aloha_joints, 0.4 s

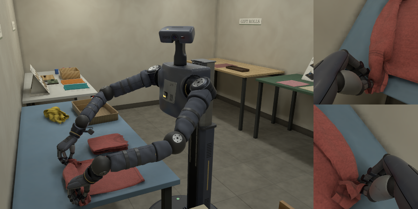R joints 69 28 -89 74 -134 41 -136, 679 -99 27, 9 4 -100, 94 33 10, 0, tips 14 35 125, 22 49 125, 2 51 127, -12 47 122, -28 49 110. L joints 55 27 -43 46 82 -59 -55, 699 231 25, 6 -7 -100, -61 78 -10, 0, tips 15 -38 125, 22 -53 126, 3 -52 127, -13 -47 122, -28 -49 109. Torso joints 694. Base. Camera 905 1227 724, -48 -83 -30, -87 50 -1
[0.965, 0.468, -0.752, 0.807, 1.432, -1.029, -0.957, 0.00, 0.015, -0.038, 0.125, 0.022, -0.053, 0.126, 0.003, -0.052, 0.127, -0.013, -0.047, 0.122, -0.028, -0.049, 0.109, 1.204, 0.493, -1.550, 1.292, -2.343, 0.716, -2.380, 0.00, 0.014, 0.035, 0.125, 0.022, 0.049, 0.125, 0.002, 0.051, 0.127, -0.012, 0.047, 0.122, -0.028, 0.049, 0.110, 0.694, 0.000, 0.000, 0.000]

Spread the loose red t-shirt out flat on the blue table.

[0.976, 0.471, -0.728, 0.809, 1.453, -1.037, -0.969, 0.00, 0.021, -0.080, 0.101, 0.019, -0.030, 0.115, 0.005, -0.036, 0.119, -0.013, -0.048, 0.122, -0.028, -0.049, 0.109, 1.217, 0.512, -1.537, 1.322, -2.367, 0.713, -2.363, 0.00, 0.020, 0.077, 0.103, 0.018, 0.027, 0.114, 0.005, 0.036, 0.118, -0.012, 0.047, 0.122, -0.028, 0.049, 0.110, 0.694, 0.000, 0.000, 0.000]
